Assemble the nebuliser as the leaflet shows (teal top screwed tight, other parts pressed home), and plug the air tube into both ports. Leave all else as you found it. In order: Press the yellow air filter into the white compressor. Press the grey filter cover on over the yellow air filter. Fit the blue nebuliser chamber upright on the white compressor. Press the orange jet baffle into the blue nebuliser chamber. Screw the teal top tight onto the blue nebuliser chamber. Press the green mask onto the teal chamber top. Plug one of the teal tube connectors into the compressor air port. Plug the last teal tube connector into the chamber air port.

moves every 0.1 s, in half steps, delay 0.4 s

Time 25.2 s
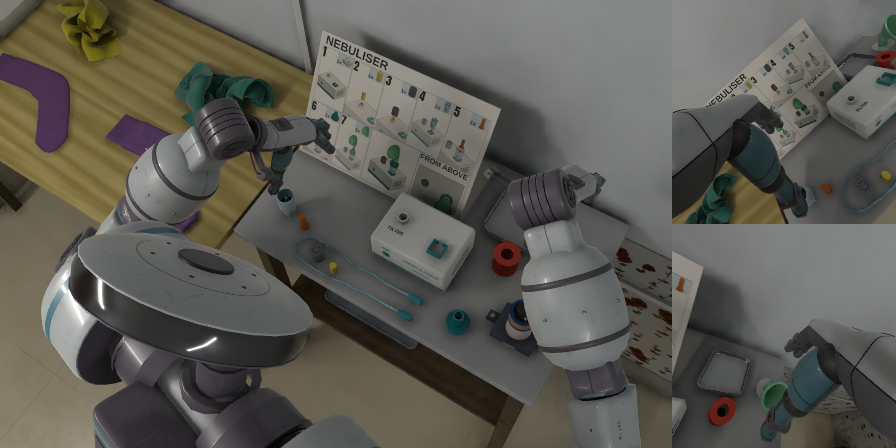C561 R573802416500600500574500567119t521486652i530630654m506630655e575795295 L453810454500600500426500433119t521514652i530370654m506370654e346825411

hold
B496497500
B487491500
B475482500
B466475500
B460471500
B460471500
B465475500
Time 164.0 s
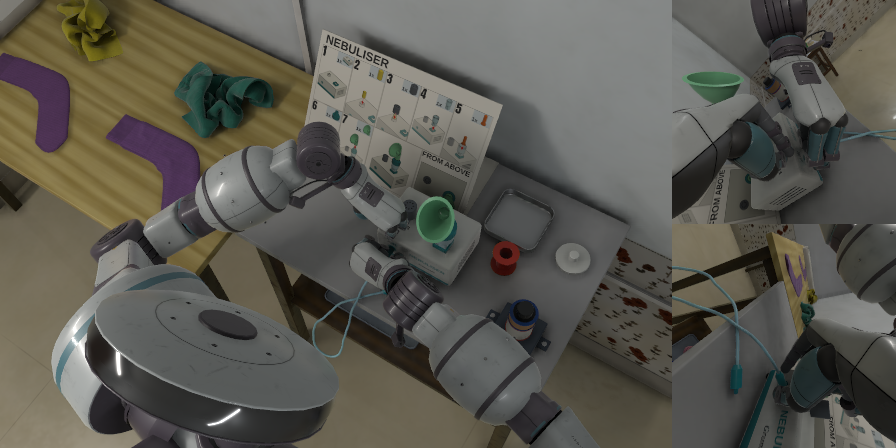C561 R495846421529574561413494548013t521535653i523581655m508554593e575802290 L496832427518598512419508558000t516446648i530438655m509444577e366820412

R498498496 L500496500t505470486i503529483m500500498
R497488490 L500484502t505481491i502519490m500500496
R491478481500502500500 L499466508498500502500t508489496i506510496
R488472473500508500500 L498446524494500506500t506500500i503495503m500500497
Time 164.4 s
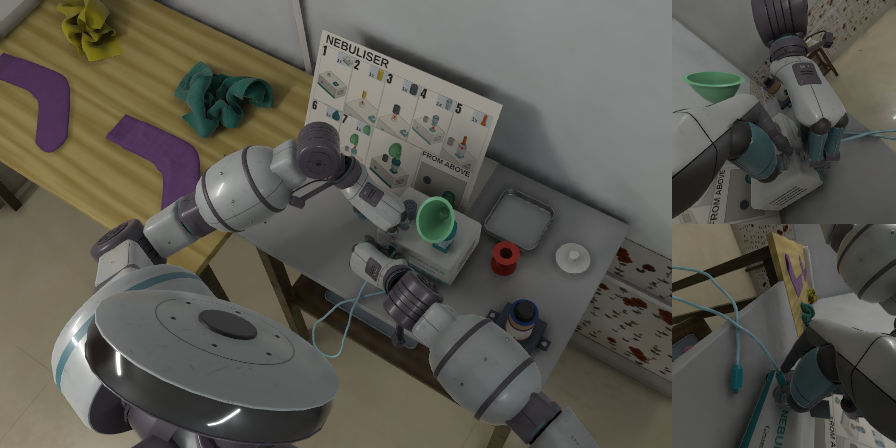C561 R495846421529574561413494548013t521535653i523581655m508554593e575802290 L496832427518598512419508558000t519448649i531438655m509445582e366820412

R486474469500516500500 L500438546489500511500t505507503i502490505m500499497e540470549
R492488475500528500500 L511444571483500517500t502512504i498484506m500499497e565466561
R495500484502536500500 L532460579476500522500t502511504i499487505m500500501e593468565
R499508488502540498500 L568482559474500524500t502510503m500501504e624478558
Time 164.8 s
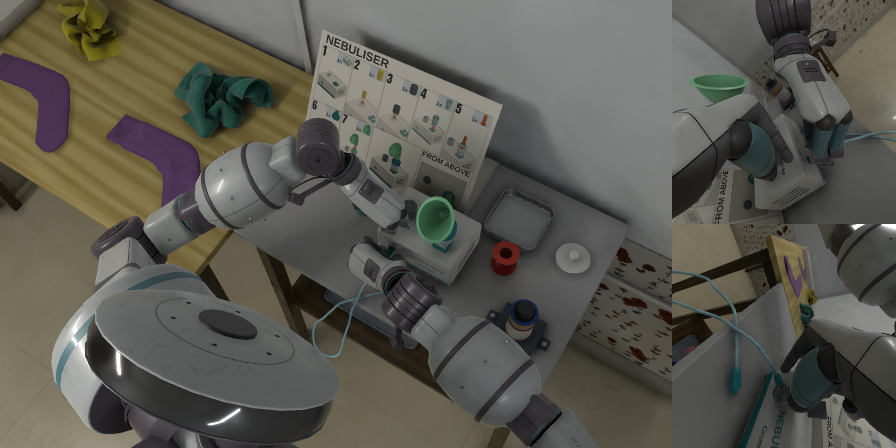C561 R494844419529574561413494549013t521535653i523581655m508554593e575802289 L496829428518598511419508558000t513438645i528449649m509445580e367818413

R501506488502538498500 L594500527476500524500m500501506e637490539
R499506490502532498500 L587514497481500519500t501507502i499497501m500501509
R499504492502524498500 L568520481485500515500t502508502i498499500m499501512
R496502494500520496500 L552524476489498511500t502506502i498500500
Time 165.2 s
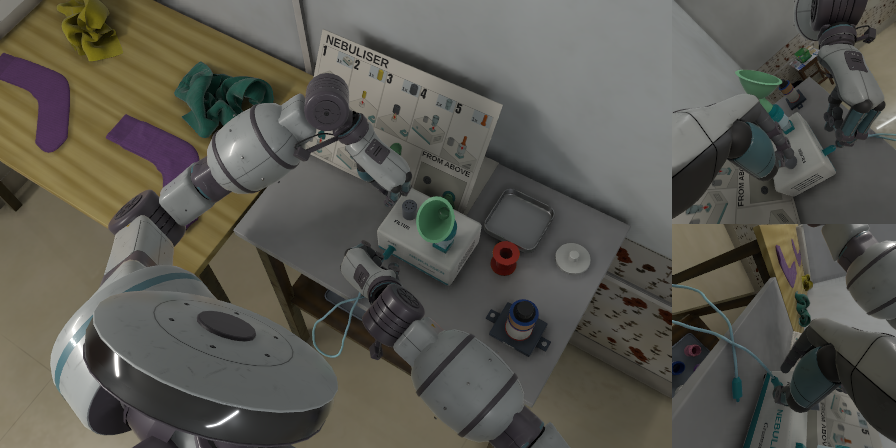C561 R492841414539574555423493563013t521535653i523581655m508554593e568812285 L498817440507600500418506557000t515445648i530438654m509444577e379812425

R498504494500522496500e467524510 L556524474489498511500i498501499
R499506492500530498500 L569532469485500515500t501501501i498500500
R499508490502536498500 L573536463483500515500t501500501
R501508488500540498500 L547526465487500511500t502499501i499501500
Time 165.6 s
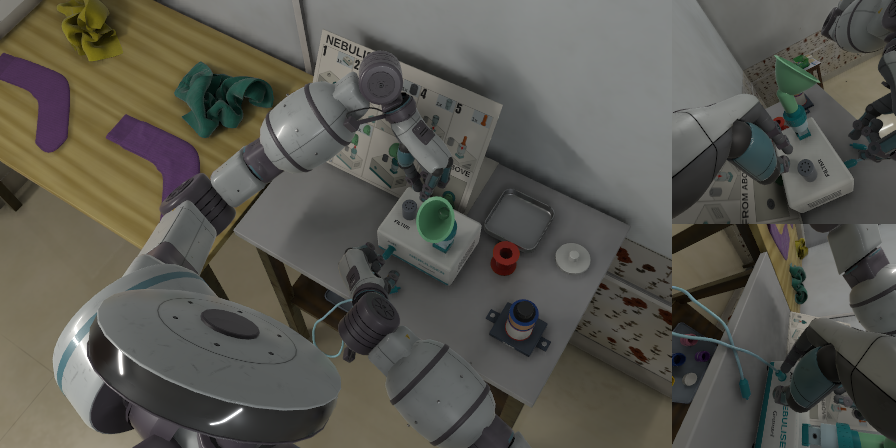C561 R493842411551573546439493579013t521535653i523581655m508554593e558822285 L514819442493598484417503556000t518454651i529432656m509446588e403811431

R501508490500538498500e442534522 L512510475t501498501
R497510492500532496500e452526518 L495500490t501497501
R496518494500524496500e463520511 Lt501497501
R498528496500514498500e476514500 Lt501495500i499501499
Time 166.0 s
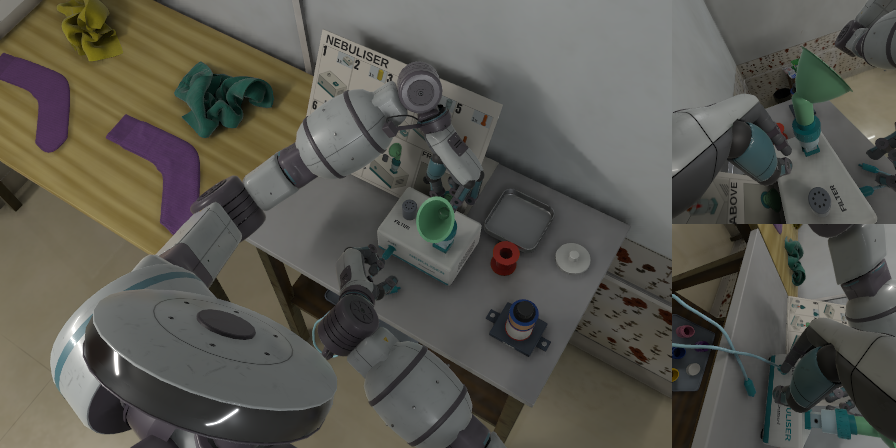C561 R493843409560572535456493590013t521535653i523581655m508554593e549829286 L527825435483595474417501556000t519457652i526433656m508446593e419812429

R502528498 Lt501494500
R500518500 Lt501494498i500506498m500500499
R500506500 L500500498t502484494i503518494m500500496
Lt501492497i502511497
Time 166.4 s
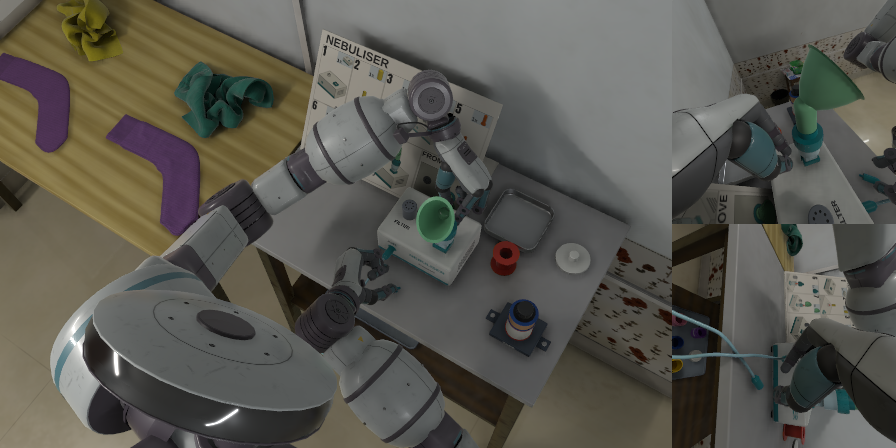C561 R493845406567571520478493597013t521535653i523581655m508554593e538835289 L528826432481594471417500555000t521455653i526434656m508446593e421813428

Lt500498499i500503499m501500496
Lt500498499i500499500m501500496
Lt500498499
R502498500 Lm500500499
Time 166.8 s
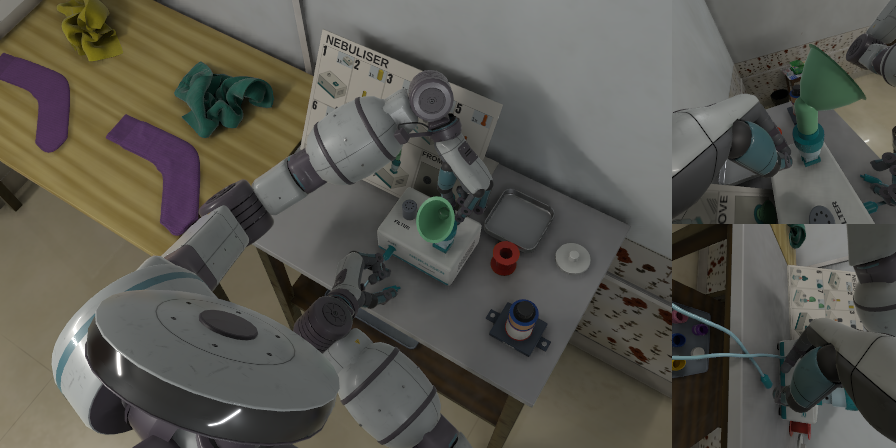C561 R494849406568571519480493598013t521535653i523581655m508554593e537836288 L529826432481594471417500555000t521451653i525436655m508446592e421813428

Lt500496499i500499500m500500501
Li500499500
hold
hold
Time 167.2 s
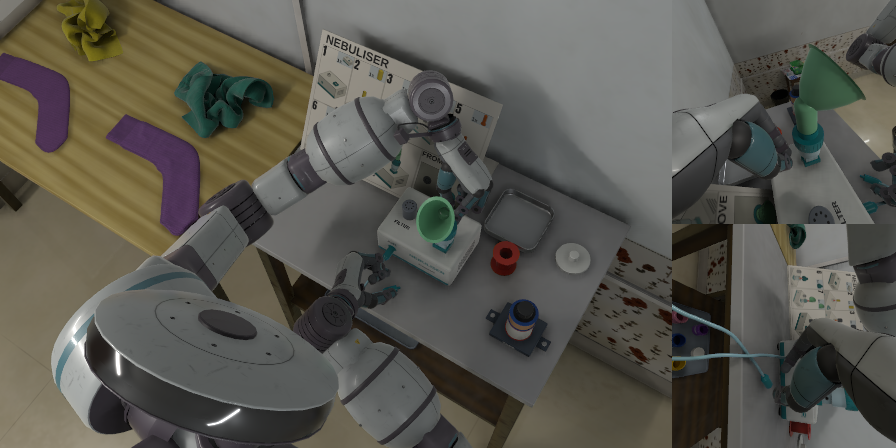C561 R494849406568571519480493598013t521535653i523581655m508554593e537836288 L529826432481594471417500555000t520454653i526438654m509446586e421813428

hold
hold
Lt500496499i500498501m500500501
hold
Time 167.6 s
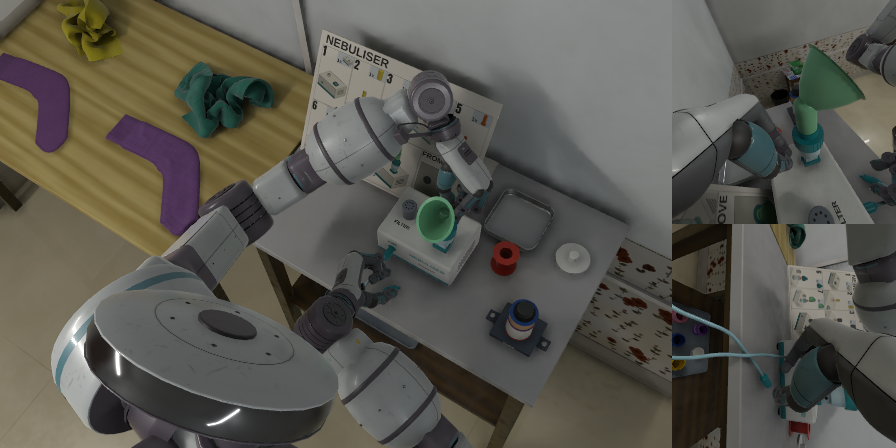C561 R494849406568571519480493598013t521535653i523581655m508554593e537836288 L529826432481594471417500555000t520454653i526438654m509446587e421813428

hold
hold
Li500501500m500500499
R502508500 Lm500500498
R504520498
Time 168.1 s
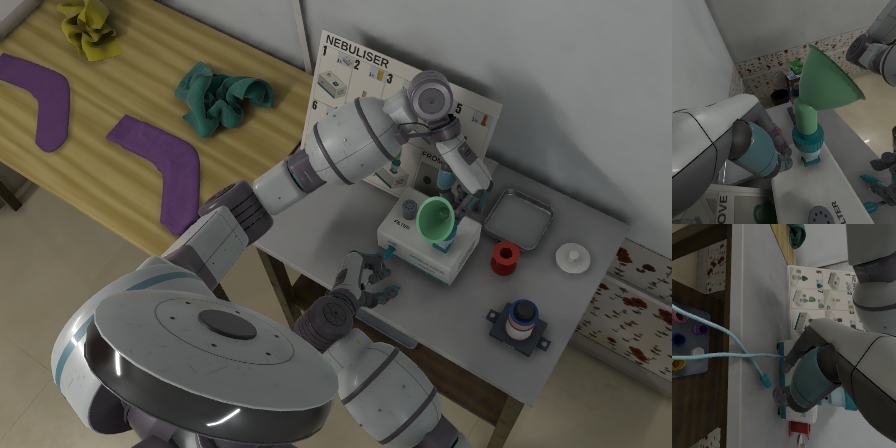C561 R494849406568571519480493598013t521535653i523581655m508554593e537836288 L529826432481594471417500555000t520453653i526436655m509446588e421813428

R504532498
R502536498 Lt500497499m500500499
R502530498i500499500 Lt501497499
R502518500 Lt501497499
R502508500
hold
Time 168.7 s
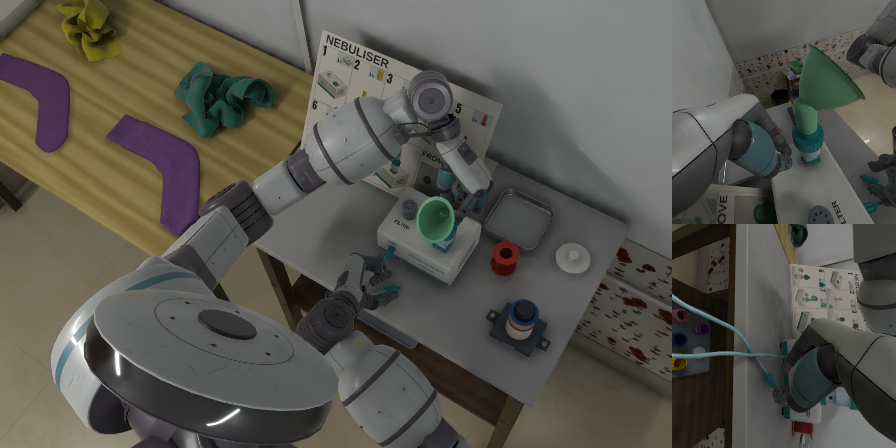C561 R494852406568571519480493598013t521535653i523582655m508554593e537837287 L529826432481594471417500555000t520452653i526436655m509446586e421813428

Li500502499
Rt501499501
Ri500499501
hold
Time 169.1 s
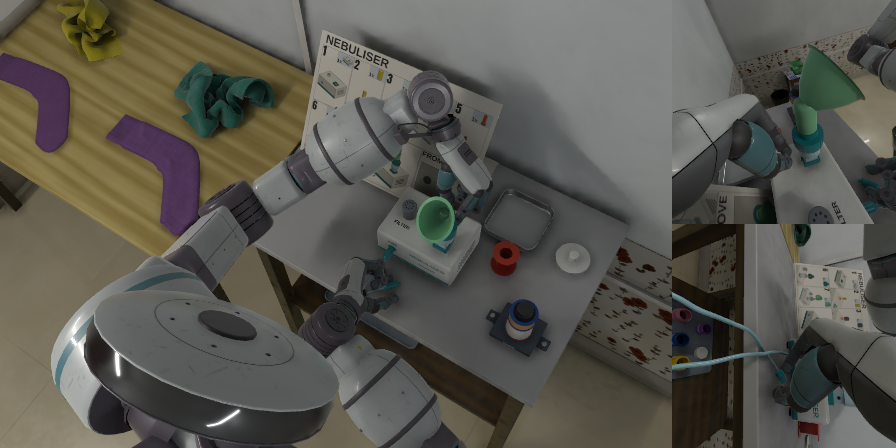C561 R494856406568571519480493598013t521535653i523581655m508554593e537837285 L529826432481594471417500555000t521452653i526435655m509446586e421813428

hold
hold
Ri500500499
R502500500t502499500
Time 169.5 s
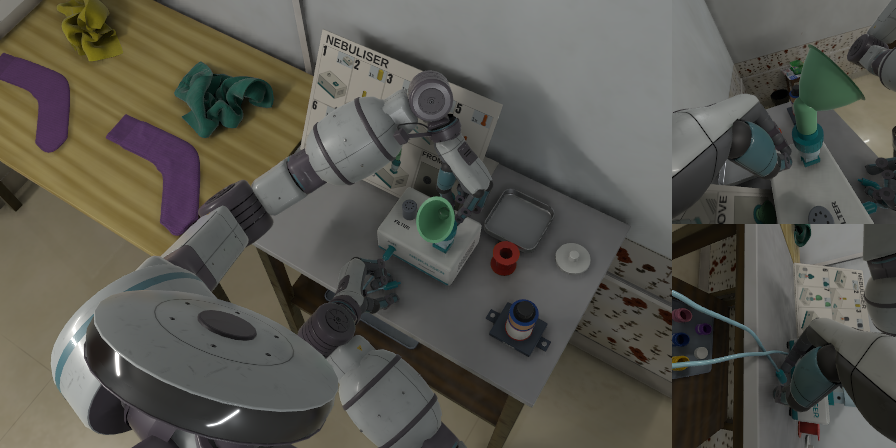C561 R494856406568571519480493598012t521535653i523581655m508554593e537837285 L529826432481594471417500555000t521452653i526435655m509446586e421813428

R502492500e505496508
R502478502i500501500e507494513
R502458504t499500500i500502500e509490519
R501450508500498500500
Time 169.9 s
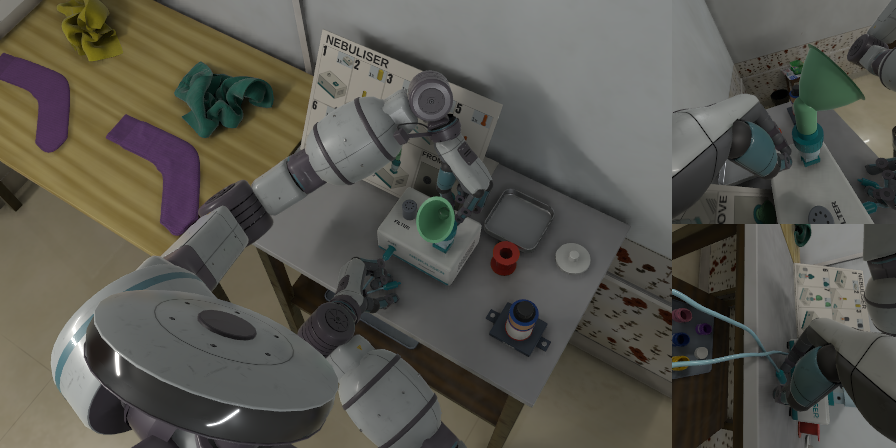C561 R494856406568571519480493598012t521535653i523581655m508554593e537837285 L529826432481594471417500555000t521452653i526435655m509446586e421813428

R501466510500494500500
R499492510
R500510506
R500516502
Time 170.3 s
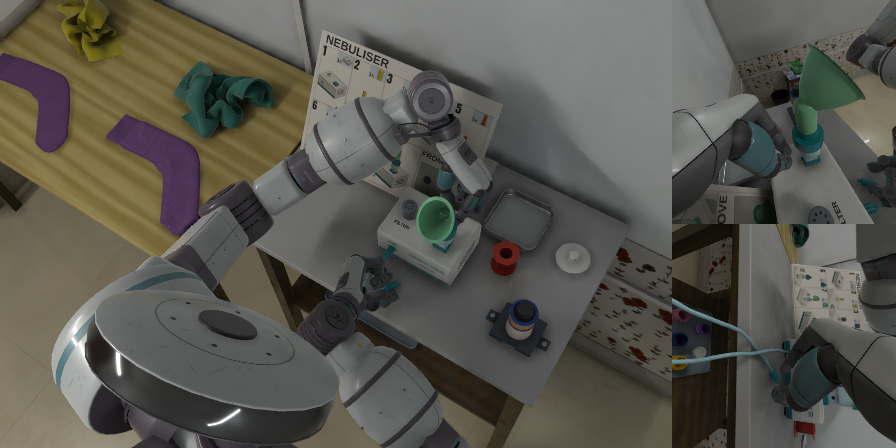C561 R494851406568571519480493598013t522534653i523580655m508555593e538836287 L529826432481594471417500555000t521452653i526435655m509446586e421813428

hold
R500504498500498500500
hold
R500500500
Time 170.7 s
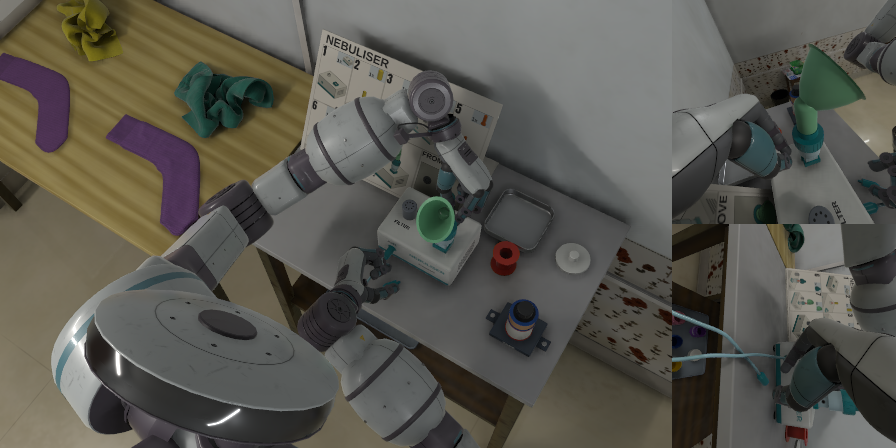C561 R494848408567571521477493597013t521534653i523581655m508555593e539835289 L529826432481594471417500555000t521452653i526435655m509446586e421813428

hold
hold
hold
hold
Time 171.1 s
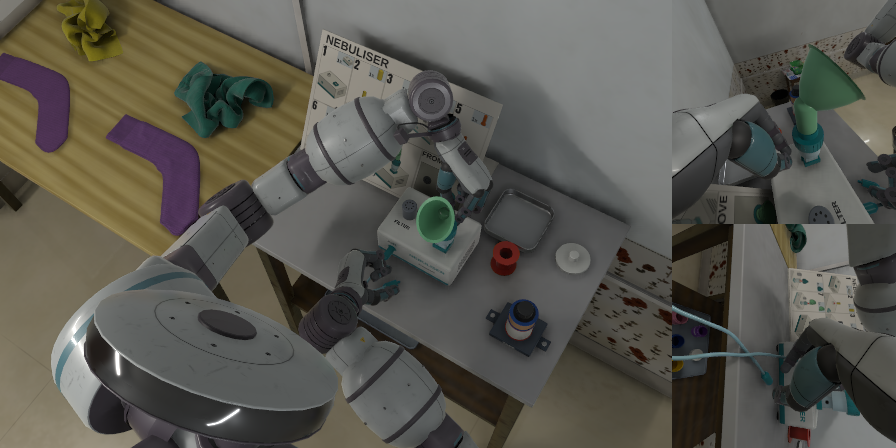C561 R495849408567571521476493597013t521534653i523581655m508555593e539835288 L529826432481594471417500555000t521452653i526435655m509446586e421813428

hold
R500504500500498500500
R500510502500494500500
R500520502500492500500
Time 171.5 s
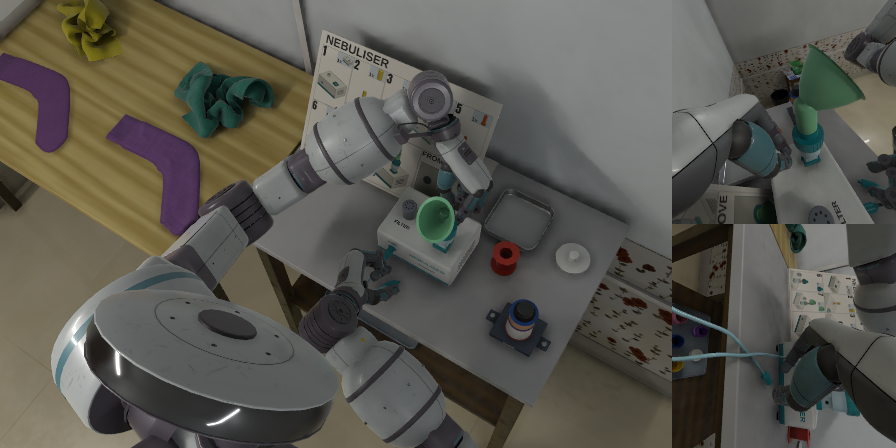C561 R495849408567571521476493597013t521534653i523581655m508555593e539835288 L529826432481594471417500555000t521452653i526435655m509446586e421813428

R500528500500492500500
R500532498
R498532498
R498528500496498500500i500498500
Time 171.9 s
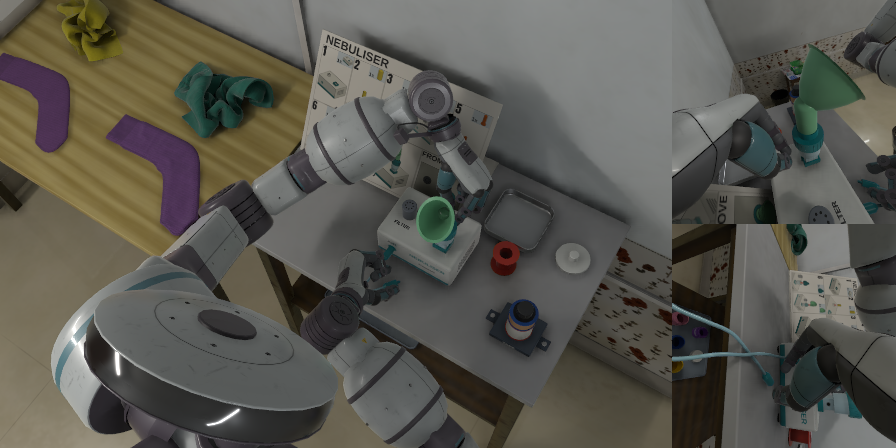C561 R495850408567571523474493596013t521534653i523581654m508555593e540835288 L529826432481594471417500555000t521452653i526435655m509446586e421813428

hold
hold
Ri500500501
R502506500i500501501
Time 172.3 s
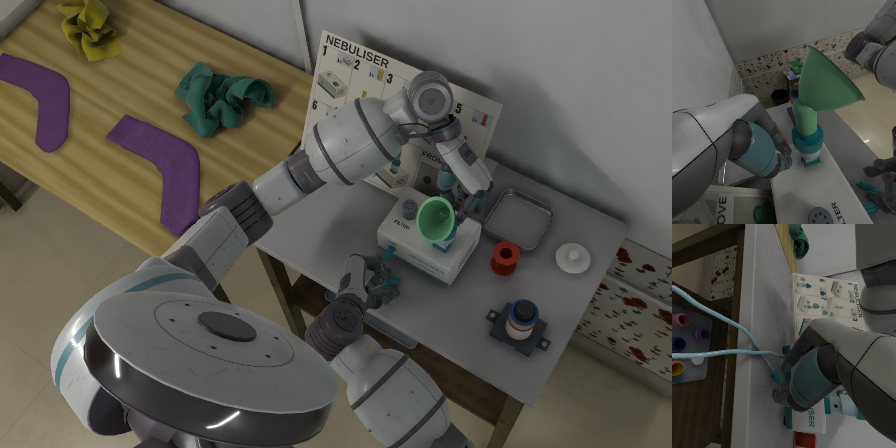C561 R494854408566571526471491595013t521534653i523582655m508555593e541835285 L529826432481594472417500555000t521452653i526435655m509446586e421813428

hold
hold
Ri500501500
hold
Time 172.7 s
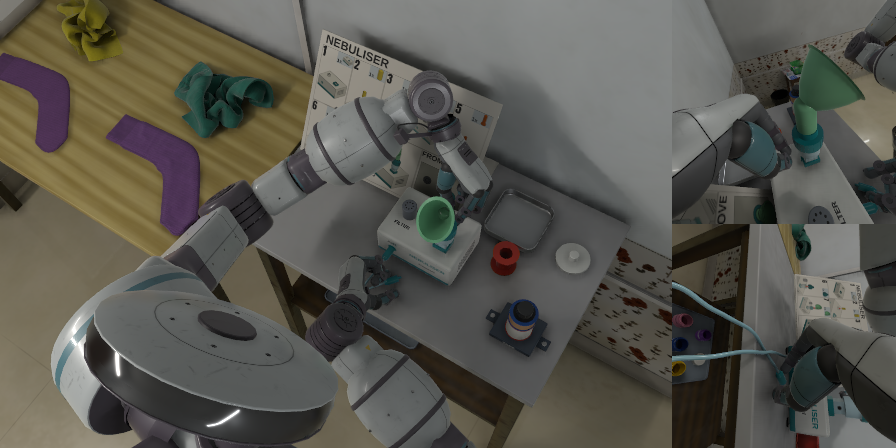C561 R494855408565571526470492595013t521534653i523580655m508555593e541835284 L529826432481594472417500555000t521452653i526435655m509446586e421813428

Ri500502500
R504506498498498500500
R504506494498496500500
R507506492498496500500i500502500e517492493
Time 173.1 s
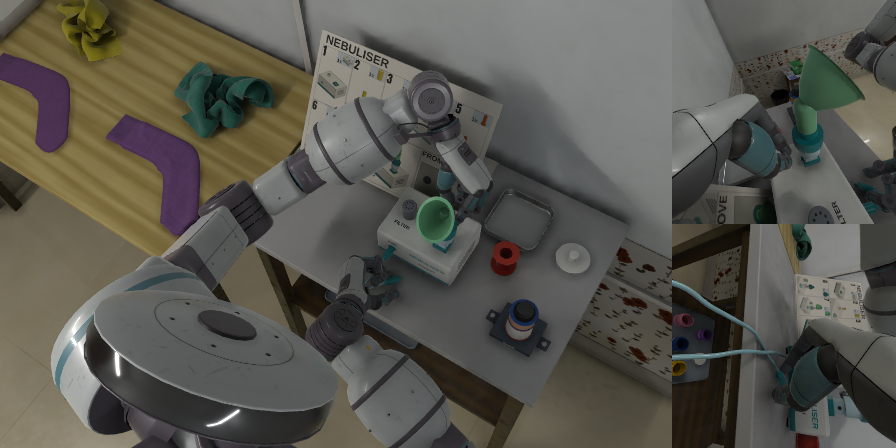C561 R494855408565571526470492595013t521534653i523580655m508555593e541835284 L529826432481594472417500555000t521452653i526435655m509446586e421813428

R507504492498496500500
R507504490498494500500
R507504490498494500500t501500500
R507504490498494500500
